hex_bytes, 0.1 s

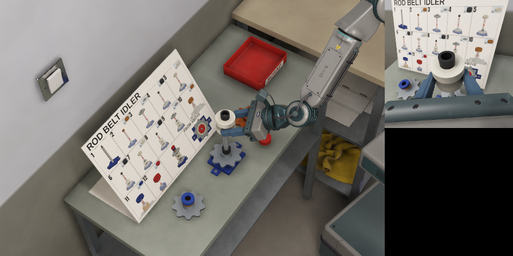R 11 1442 1084, -87 44 22, 24 0 97, 51. Camera 1621, -5 80 60, 100 6 0

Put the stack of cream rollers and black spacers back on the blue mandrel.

77C800841800800800959
